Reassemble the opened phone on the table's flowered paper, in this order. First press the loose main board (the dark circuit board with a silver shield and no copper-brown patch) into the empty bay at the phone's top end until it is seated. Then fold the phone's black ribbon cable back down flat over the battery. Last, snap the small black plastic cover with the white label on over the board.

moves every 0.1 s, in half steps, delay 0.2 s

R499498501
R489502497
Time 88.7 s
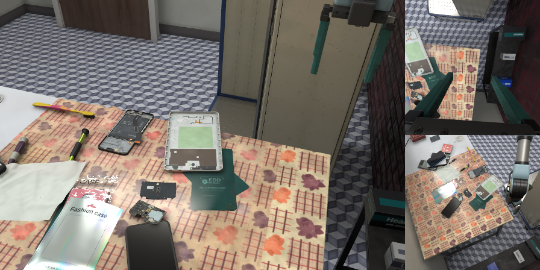C540 R565582394500600500595500469080e516486463

R472506491497502500500
R444516482
R416526470496504498500
R398534462494504497500
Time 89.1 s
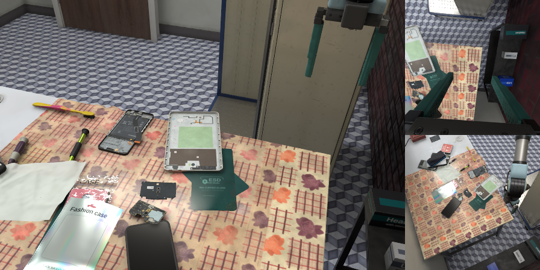C540 R561583393500600499595499468080e515487463

R391536461493504498500
R391538461493504498500e442532497
R391540461493504498500e442538494
R389540459494506500500e446540496
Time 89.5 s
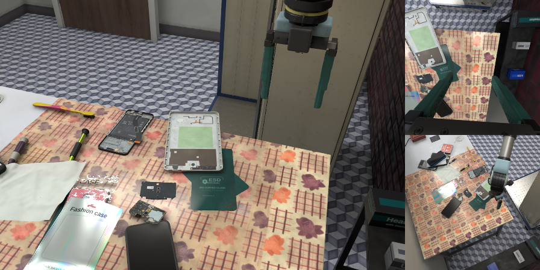C540 R540590385501600495594497465080e505490463

R391542461494506500500
R392546462493504498500
R393546461493504498500
R395548462493504498500
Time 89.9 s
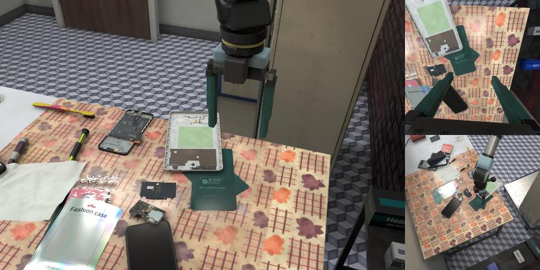C540 R516600376502600491592494462080e493500461

R398552462493504498500
R402556464493504498500
R409562465493504498500
R430558476494504500500
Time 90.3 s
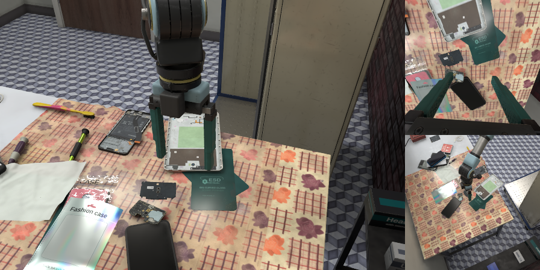C540 R494611367504599486591491460080e484512459

R459546486e489550497
R486526494497502500500e493530496
R496510498
hold
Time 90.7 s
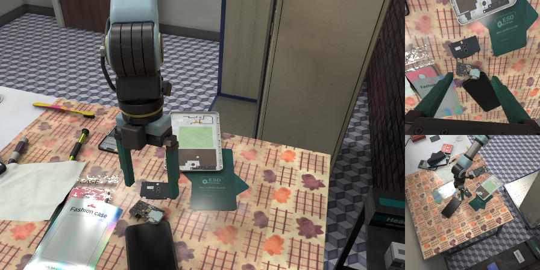C540 R481622362504599483590489458080e480527457

R501498501
R501498501499500501495
R497508500501500501500
R493522498
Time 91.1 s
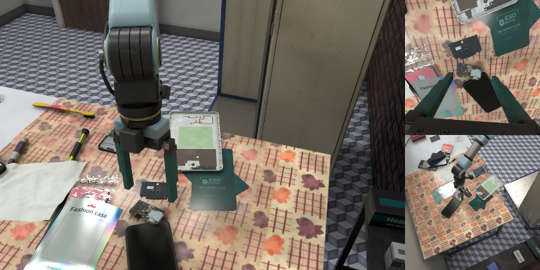C540 R481623362504598483590489458078e479528457

R492534497
R492538494501500501500
R496536496
R500526497
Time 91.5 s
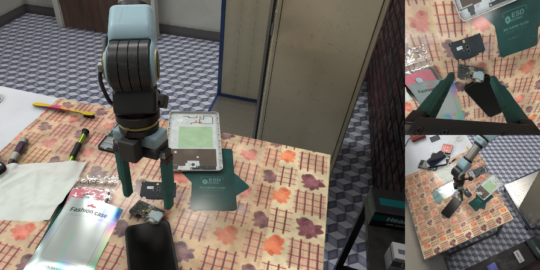C540 R479629361504599484590490457075e480532456

R500512500
R500506500
hold
hold
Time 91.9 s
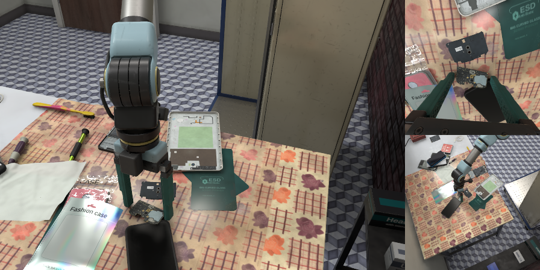C540 R479634361503599484590490457075e482538454

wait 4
R501496501
hold
hold
hold
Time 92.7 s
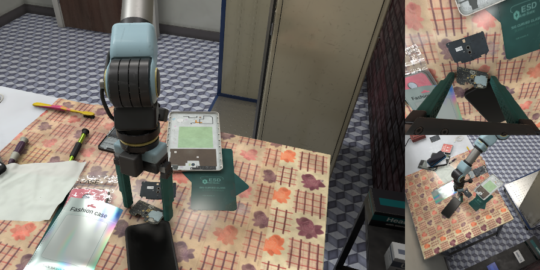C540 R479634361503599484590490457075e482538454

hold
R500500500
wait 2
R500498503500500500489
hold
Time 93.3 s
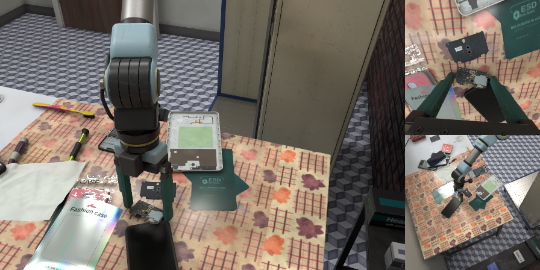C540 R479634361503599484590490457075e482538454

R499498501
hold
R500498500500500500496
hold
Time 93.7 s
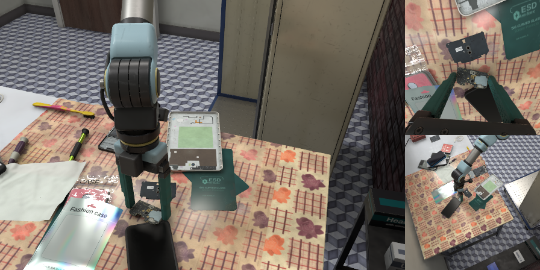C540 R479634361503599484590490457066e482538454

R501498501
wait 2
R498484504
R494468511501498499500
R485450534504494502500
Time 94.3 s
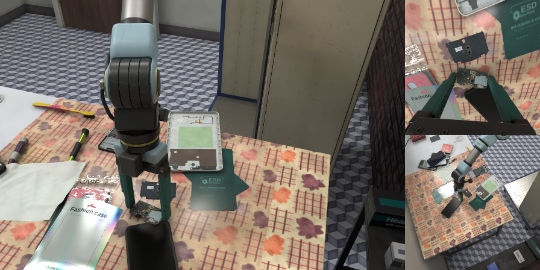C540 R479634361503599484590490457066e482538454

R476444559507492502500
R466450577508490503500e448426550
R461464587508490503500
R460476591510490502500
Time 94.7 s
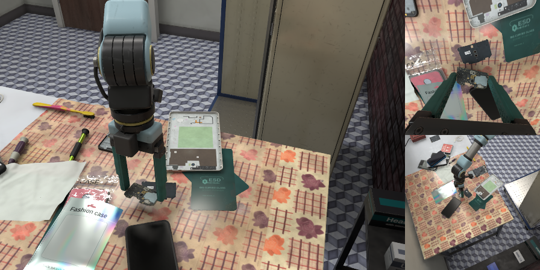C540 R476625367503599487591492460066e477527459

R460484594510488502500
R458494595510488502500
R458500595507490502500
R461512590507490502500
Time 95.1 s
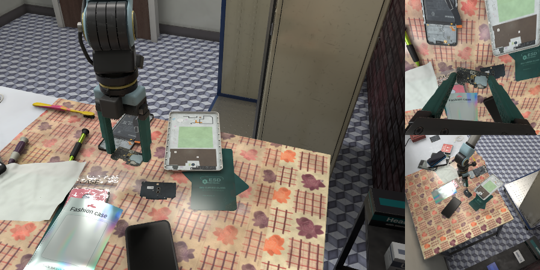C540 R467620386501600493595496468066e467514470

R464522581508490500500e468490539
R476526556507492502500e475504523
R488526531504496502500
R497514511503498500500
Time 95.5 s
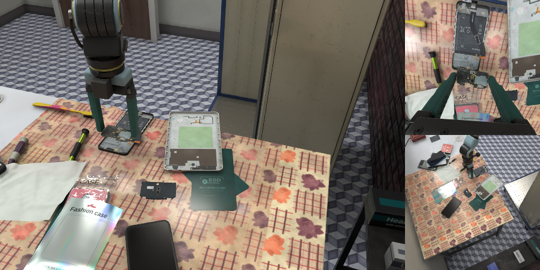C540 R459623405501600498597499475066e460508480

R498504504
R500498500
hold
hold
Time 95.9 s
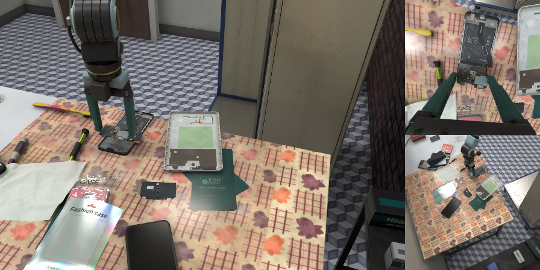C540 R457626409500600501597500477066e457510481

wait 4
R500506500
R499516499
R499522499
R499524499
R499520499
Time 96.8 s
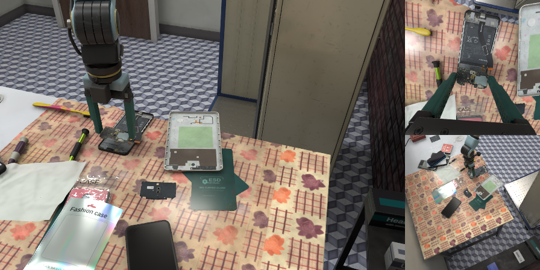C540 R457628409500600501597500477066e457511480

R500514500
R501508501
R501506501
hold
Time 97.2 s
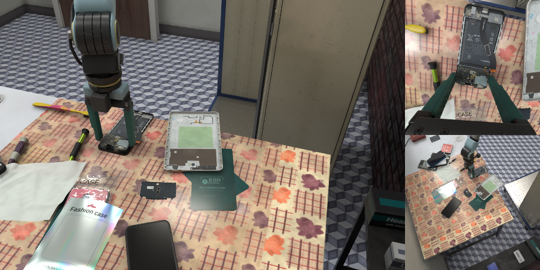C540 R456633408500600501597500477066e457514479

R500500500500500500510
R500498500500500500505
R501498501
hold
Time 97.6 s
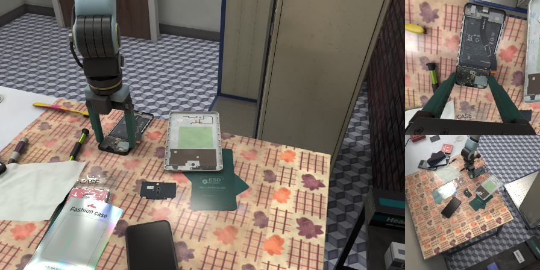C540 R456634408500600501597500477066e457515479

R500496500
R500488500
R501480501499500501462
R500486500
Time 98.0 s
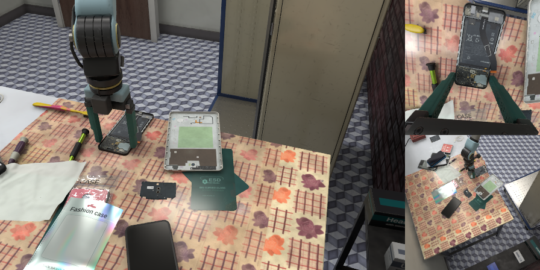C540 R457634408500600501597500477071e457515479

R500498497
R500506497
R501506501
R501504501
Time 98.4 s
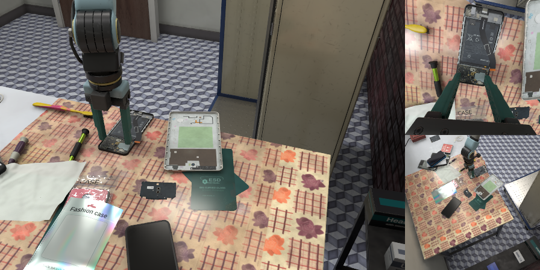C540 R456632408500600500597500477044e458513479

hold
hold
hold
R499502501
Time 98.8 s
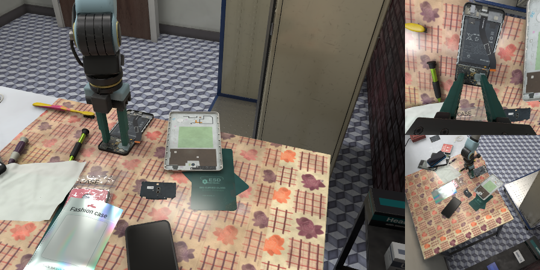C540 R457633408500600500597500477033e458514479

R500506503
R500510503
R501514501
R501516501
R500520503
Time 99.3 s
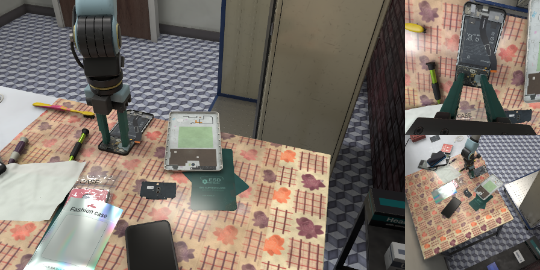C540 R457634408500600500597500477033e458515478

R500522503
hold
hold
R501504501
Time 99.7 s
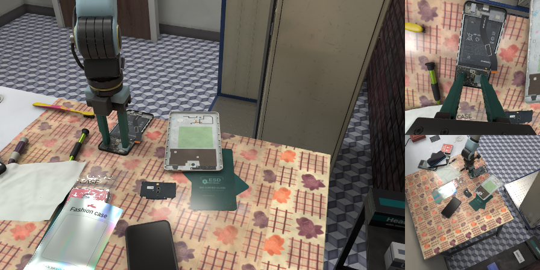C540 R457635408500600500597500477033e458515478

R501488501500500500486
R510480502e501486504
R520478503500496503500e507480502
R541488508501490510500e526472486
R554496510503484514500
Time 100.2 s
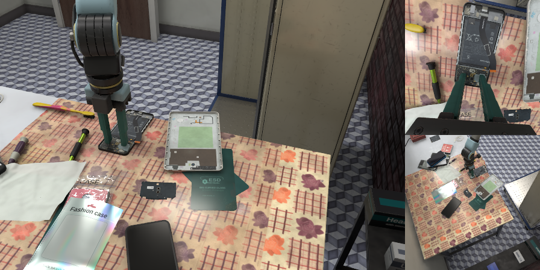C540 R457633408500600500597500477022e458513479

R545506507503486514500
R524512505501490510500
R511512503
R504510502
